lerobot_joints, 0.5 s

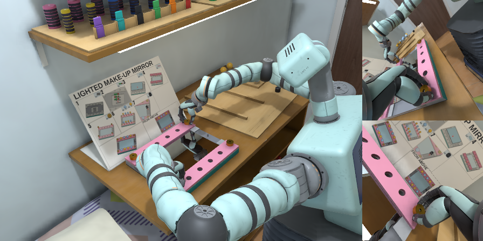R joints 105 42 -71 95 86 -99 105, 629 -17 48, 0 -1 -100, 100 5 0, 20, tips 13 23 104, 19 56 105, 4 55 105. L joints 83 110 -67 123 149 -60 -38, 442 286 47, 0 -1 -100, -25 97 -1, 17, tips 17 -25 104, 18 -53 105, 3 -56 105. Torso joints 95. Base. Camera -12 803 754, 53 -64 -56, -79 -61 -5
{"right_j1.pos": 105.5, "right_j2.pos": 41.8, "right_j3.pos": -70.6, "right_j4.pos": 94.8, "right_j5.pos": 86.4, "right_j6.pos": -98.7, "right_j7.pos": 105.1, "right_grip.pos": 25, "right_thumb_x.pos": 12.8, "right_thumb_y.pos": 23.0, "right_thumb_z.pos": 104.1, "right_index_x.pos": 18.8, "right_index_y.pos": 55.7, "right_index_z.pos": 105.3, "right_middle_x.pos": 3.6, "right_middle_y.pos": 55.2, "right_middle_z.pos": 105.0, "left_j1.pos": 82.8, "left_j2.pos": 109.8, "left_j3.pos": -66.7, "left_j4.pos": 123.4, "left_j5.pos": 149.1, "left_j6.pos": -60.2, "left_j7.pos": -38.4, "left_grip.pos": 21, "left_thumb_x.pos": 16.6, "left_thumb_y.pos": -24.8, "left_thumb_z.pos": 104.0, "left_index_x.pos": 18.1, "left_index_y.pos": -53.2, "left_index_z.pos": 104.8, "left_middle_x.pos": 3.0, "left_middle_y.pos": -55.6, "left_middle_z.pos": 104.9, "t1.pos": 95.2, "forward.pos": 0.0, "left.pos": 0.0, "turn_left.pos": 0.0}

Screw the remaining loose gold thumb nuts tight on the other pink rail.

{"right_j1.pos": 105.6, "right_j2.pos": 41.6, "right_j3.pos": -70.6, "right_j4.pos": 94.7, "right_j5.pos": 86.5, "right_j6.pos": -98.7, "right_j7.pos": 105.1, "right_grip.pos": 28, "right_thumb_x.pos": 12.7, "right_thumb_y.pos": 21.9, "right_thumb_z.pos": 104.1, "right_index_x.pos": 18.9, "right_index_y.pos": 58.1, "right_index_z.pos": 105.4, "right_middle_x.pos": 3.3, "right_middle_y.pos": 57.5, "right_middle_z.pos": 104.9, "left_j1.pos": 82.9, "left_j2.pos": 109.3, "left_j3.pos": -66.6, "left_j4.pos": 122.8, "left_j5.pos": 149.2, "left_j6.pos": -60.8, "left_j7.pos": -38.5, "left_grip.pos": 25, "left_thumb_x.pos": 16.8, "left_thumb_y.pos": -22.3, "left_thumb_z.pos": 104.1, "left_index_x.pos": 18.0, "left_index_y.pos": -55.2, "left_index_z.pos": 105.0, "left_middle_x.pos": 3.0, "left_middle_y.pos": -57.5, "left_middle_z.pos": 104.8, "t1.pos": 95.3, "forward.pos": 0.0, "left.pos": 0.0, "turn_left.pos": 0.0}
